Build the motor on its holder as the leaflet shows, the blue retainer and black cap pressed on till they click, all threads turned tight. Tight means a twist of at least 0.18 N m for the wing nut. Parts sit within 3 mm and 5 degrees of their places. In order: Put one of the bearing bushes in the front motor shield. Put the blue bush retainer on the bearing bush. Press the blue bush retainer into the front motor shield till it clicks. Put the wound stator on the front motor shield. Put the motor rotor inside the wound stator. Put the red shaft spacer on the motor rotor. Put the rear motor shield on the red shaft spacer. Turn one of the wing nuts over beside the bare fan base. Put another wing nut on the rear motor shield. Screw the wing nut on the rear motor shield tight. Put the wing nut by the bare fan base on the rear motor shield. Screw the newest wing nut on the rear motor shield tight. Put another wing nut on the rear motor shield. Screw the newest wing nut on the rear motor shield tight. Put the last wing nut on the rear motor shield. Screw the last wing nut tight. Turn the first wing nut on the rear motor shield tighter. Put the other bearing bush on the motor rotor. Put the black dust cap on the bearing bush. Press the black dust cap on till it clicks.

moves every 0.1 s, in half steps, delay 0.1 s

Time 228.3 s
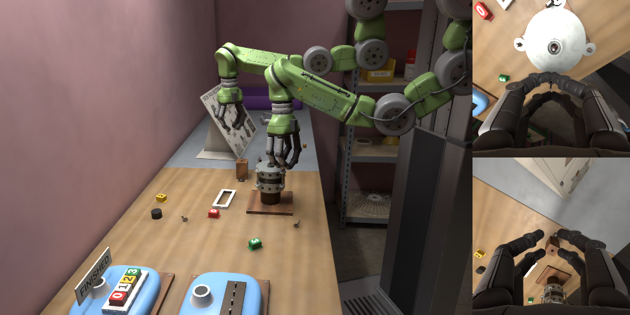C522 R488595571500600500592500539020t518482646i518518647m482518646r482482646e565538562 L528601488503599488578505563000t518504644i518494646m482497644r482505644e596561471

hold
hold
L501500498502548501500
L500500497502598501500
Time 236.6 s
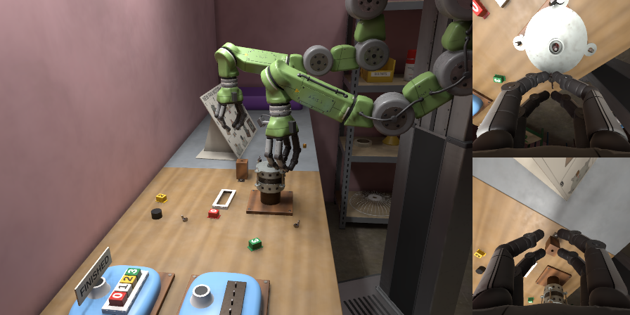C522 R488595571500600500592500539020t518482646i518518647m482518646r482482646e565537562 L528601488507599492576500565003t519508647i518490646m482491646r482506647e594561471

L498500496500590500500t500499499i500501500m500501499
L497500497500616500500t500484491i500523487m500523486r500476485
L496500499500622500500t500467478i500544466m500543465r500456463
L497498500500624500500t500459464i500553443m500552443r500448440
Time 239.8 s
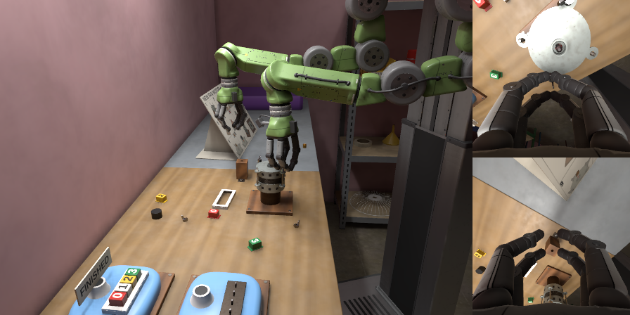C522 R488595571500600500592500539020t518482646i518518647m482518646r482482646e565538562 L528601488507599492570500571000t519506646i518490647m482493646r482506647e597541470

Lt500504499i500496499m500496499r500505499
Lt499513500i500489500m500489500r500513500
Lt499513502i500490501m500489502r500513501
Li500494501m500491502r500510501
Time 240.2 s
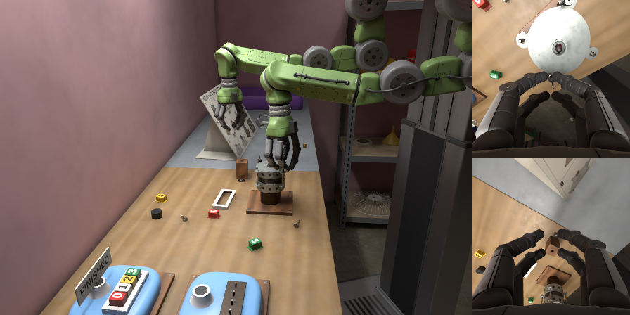C522 R488595571500600500592500539020t518482646i518518647m482518646r482482646e565538562 L528601488508599492570500571010t519511645i518486645m482489645r482511646e597541470

Li500498501
hold
hold
Lm500499500
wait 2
L503500503502450501500
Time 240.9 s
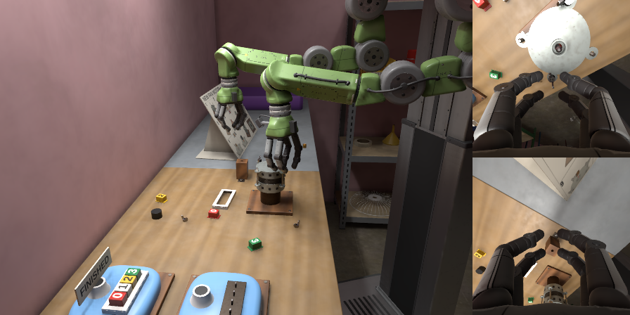C522 R488595571500600500592500539020t518482646i518518647m482518646r482482646e565538562 L528601488508599493570500571026t518521647i518479647m482480647r482521647e597541470

L501500506502400501500
L501500506500378500500
L502500504500378500500
L503500503500378500500
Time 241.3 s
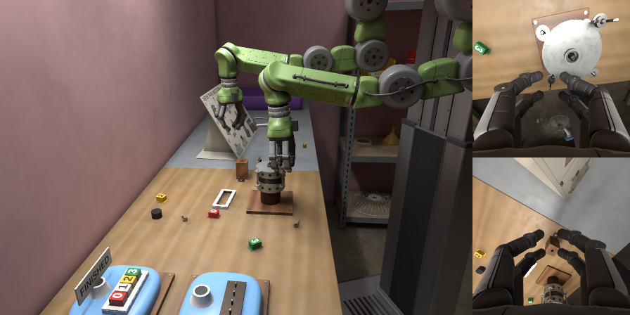C522 R488595571500600500592500539020t518482646i518518647m482518646r482482646e565538562 L528602489510599498522500598026t518521647i518479647m482479647r482521647e596544469

L503498503500378500500
L502498504500378500500
L500500503500376500500
L499500502500376500500
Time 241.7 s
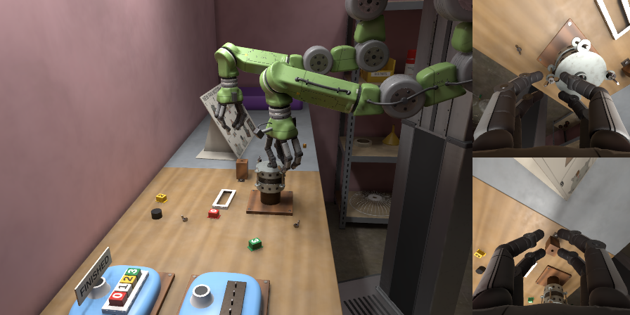C522 R488595571500600500592500539020t518482646i518518647m482518646r482482646e565538562 L527602490508599506439500579026t518521647i518479647m482479647r482521647e597550468

L497500500498378499500
L497498500500378500500
L497498500500378500500
L497498497500376500500
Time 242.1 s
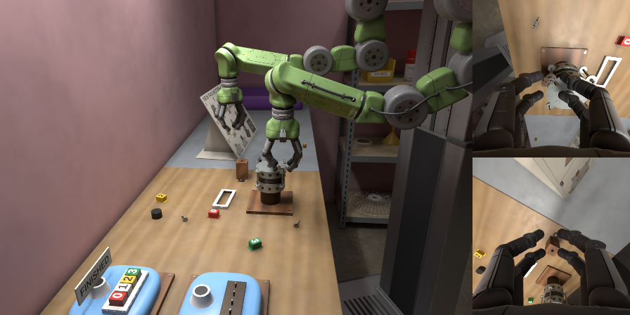C522 R488595571500600500592500539020t518482646i518518647m482518646r482482646e565538562 L527602491502600510401500513026t518521647i518479647m482479647r482521647e600556467

L498500496500376500500
L498500496500378500500
L498498496500378500500
L501498496500378500500
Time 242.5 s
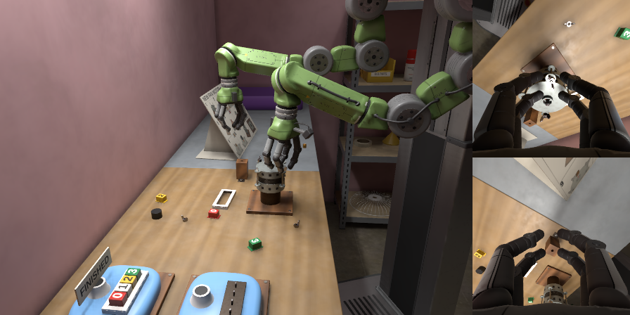C522 R488595571500600500592500539020t518482646i518518647m482518646r482482646e565538562 L525602490492600506435500424026t518521647i518479647m482479647r482521647e602562467

L502500494500376500500
L502500494500376500500
L502498494500378500500
L504498495502378501500
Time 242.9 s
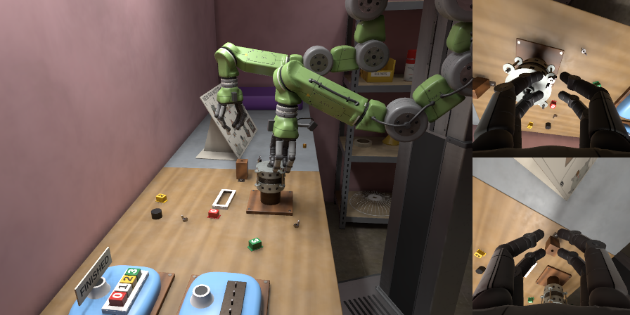C522 R488595571500600500592500539020t518482646i518518647m482518646r482482646e565538562 L525602489490599499507500400026t518521647i518479647m482479647r482521647e601564469

L504498495502378501500
L505500497500376500500e482496509
L507500498500376500500
L507500498500378500500
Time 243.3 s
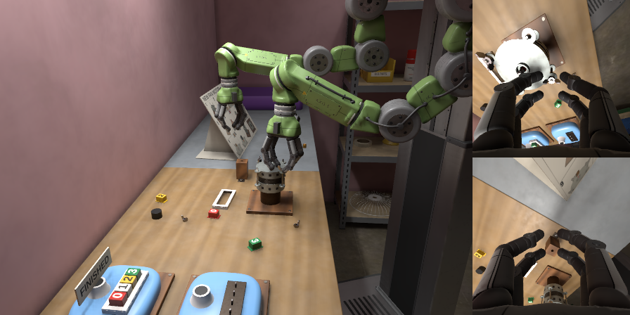C522 R488595571500600500592500539020t518482646i518518647m482518646r482482646e565538562 L525602488495599491588500452026t518521647i518479647m482479647r482521647e598565470

L508498496500378500500t500497500i500503500m500503500r500497500
L510498498500378500500t500495500i500505500m500505500r500495500
L510498498500386500500t500495500i500505500r500495500
L508498496500426500500t500495500i500505500m500505500r500495500
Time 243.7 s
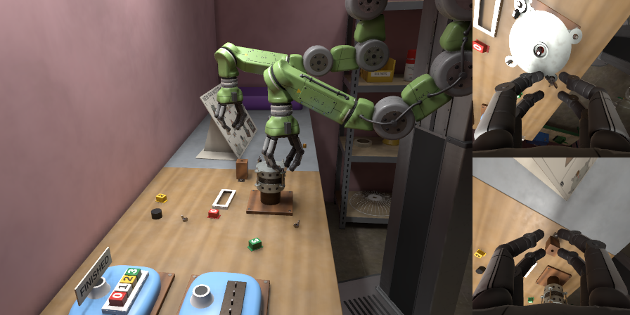C522 R488595571500600500592500539020t518482646i518518647m482518646r482482646e565538562 L527602488503599490596500527023t518519647i518480647m482480647r482519647e595563471

Lt500495500i500505500m500505500r500495500
Lt500495500i500505500m500505500r500495500
Lt500495500i500505500m500505500r500495500
Lt500495500i500505500m500505500r500495500
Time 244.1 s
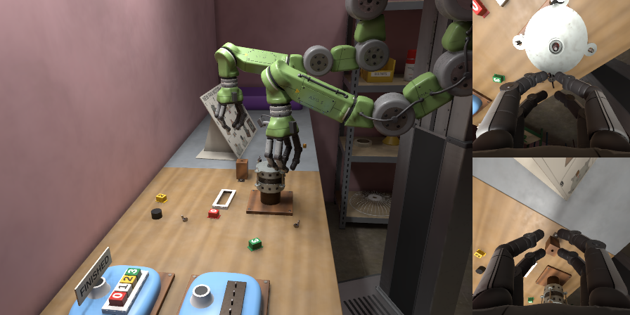C522 R488595571500600500592500539020t518482646i518518647m482518646r482482646e565538562 L528602488507599492576500565009t518512647i518487647m482487647r482513647e594561471

Lt500495500i500501500m500505500r500495500
L503500500502508501500t500495500m500505500r500495500
L501500498502548501500t500492496i500514494m500511495r500488495
L498500496500594500500t500476484i500538475m500534476r500466476
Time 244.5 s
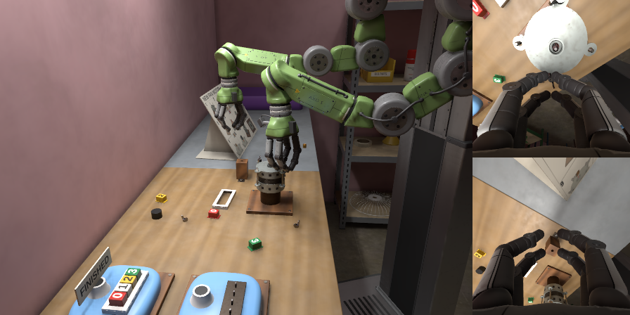C522 R488595571500600500592500539020t518482646i518518647m482518646r482482646e565538562 L528602488507599492576500565002t518507647i518489647m482492647r482508647e594561471

L495500496500618500500t500464469i500553451m500548452r500452452
L494498498500622500500t500461464i500554442m500550444r500450443
L494498501500622500500i500553444m500550446r500450445
L493496502500624500500t499462466
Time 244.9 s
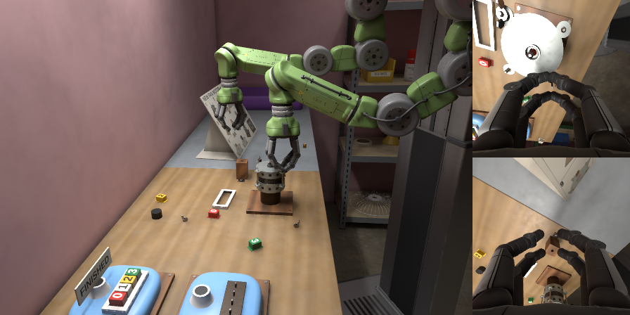C522 R488595571500600500592500539020t518482646i518518647m482518646r482482646e565538562 L526602487500599490600500493000t519503645i518492646m482496644r482504645e597561470

L495496503502624501500t499463467i500554444
L496496505502622501500
L498496506500622500500
L499496507500622500500
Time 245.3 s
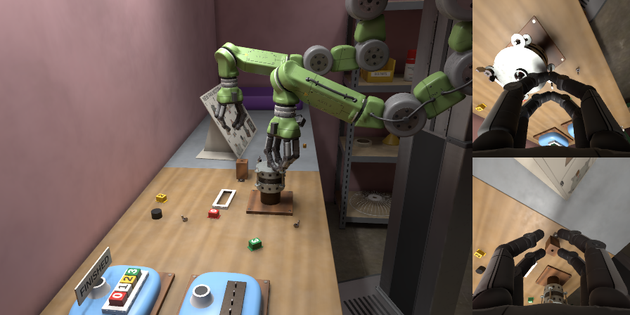C522 R488595571500600500592500539020t518482646i518518647m482518646r482482646e565538562 L525602488492600494558500418000t519502644i518491646m482496644r482504644e601561469

L501496508500622500500
L504496508500622500500
L505496507500624500500
L506496508500624500500
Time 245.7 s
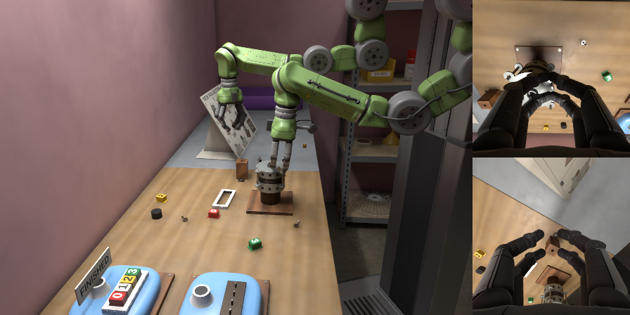C522 R488595571500600500592500539020t518482646i518518647m482518646r482482646e565538562 L524602490490599503474500404000t519502644i518491646m482496644r482504644e602559468

L508496506500622500500
L509496505500622500500
L510496503500624500500
L510496500500624500500
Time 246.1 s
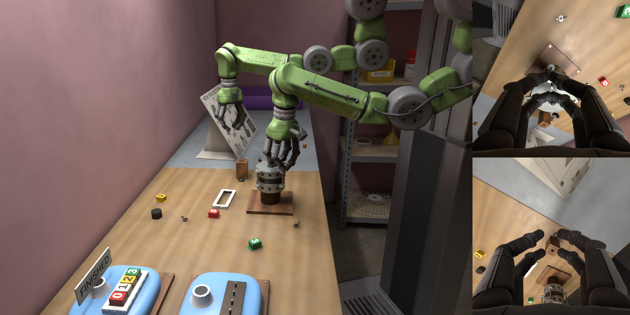C522 R488595571500600500592500539020t518482646i518518647m482518646r482482646e565538562 L525602491495599509414500449000t519502644i518491646m482496644r482504644e601556467

L511496499500622500500
L511496496499622502500
L509496495499624502500
L508496494500624500500
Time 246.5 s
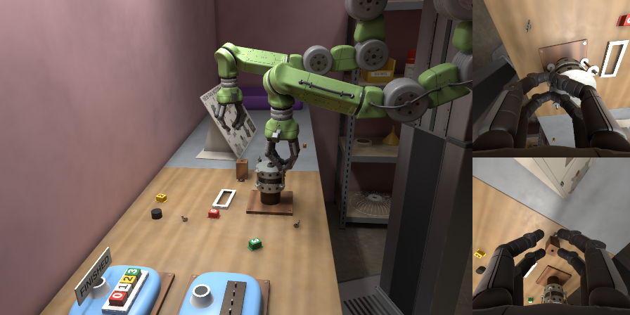C522 R488595571500600500592500539020t518482646i518518647m482518646r482482646e565538562 L527602491504599510406500534000t519502644i518491646m482496644r482504644e599550468

L508496491500624500500
L506496489502624501500
L503496490502622501500
L502496491500622503500
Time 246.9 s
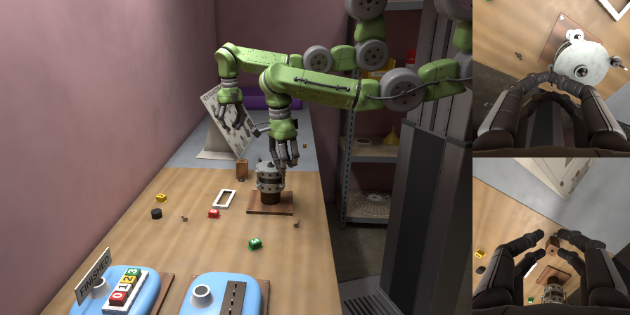C522 R488595571500600500592500539020t518482646i518518647m482518646r482482646e565538562 L528602490511599502479500598000t519502644i518491646m482496644r482504644e597544469

L500496490499624502500
L498496490500616500500t499470478i501547461m500543463r500457463e502490504
L499496494500574500500t500489494i500520491m500518491r500482491e502500501
L500496497502528501500t500501500i500500501m500500501r500500501
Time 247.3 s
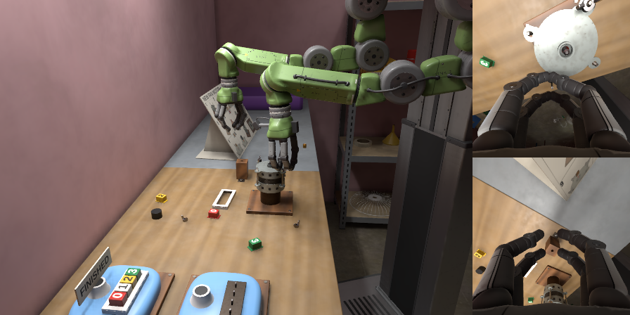C522 R488595571500600500592500539020t518482646i518518647m482518646r482482646e565538562 L528602488509599493560500580000t519503644i518492646m482496644r482504645e597540470

Li500499500m500499500r500501500
Lt500501499i500498499m500499499r500501499
L503498500500500500500t500500499i500498499m500499499r500501499
Lt500505499i500495499m500495499r500505499
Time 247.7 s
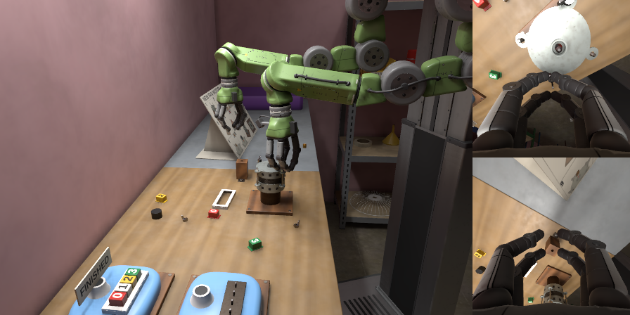C522 R488595571500600500592500539020t518482646i518518647m482518646r482482646e565538562 L528602488507599493570500572001t519506645i518489647m482493645r482507646e597541470

Lt500514501i500489501m500488501r500512501
Lt500514501m500488501r500512501
Lt500509501i500494500r500509501
Lt500503501i500498500m500496501
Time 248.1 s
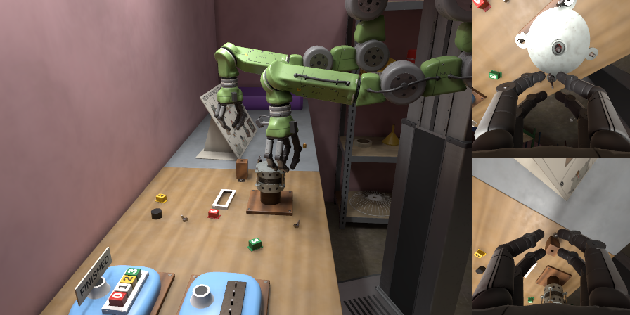C522 R488595571500600500592500539020t518482646i518518647m482518646r482482646e565538562 L528602488507599493570500571017t519515645i518483646m482486645r482514646e597541470

Lm500498501
Lr500501500
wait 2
L502500501500452500500
L502500504500402500500
